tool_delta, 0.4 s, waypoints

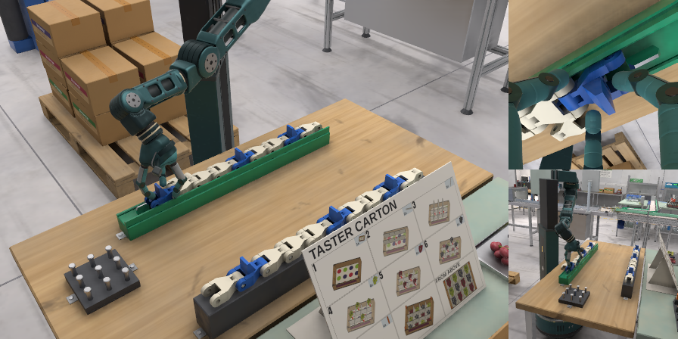R -267 834 1058, -3 100 -2, -93 -2 38, 49, tips 0 -36 153, 27 15 153, -27 16 153. Base. Camera 921, -2 59 81, 100 4 0

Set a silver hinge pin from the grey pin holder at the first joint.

R501502445500500500497t500505500i500500500m499500500 B500500500
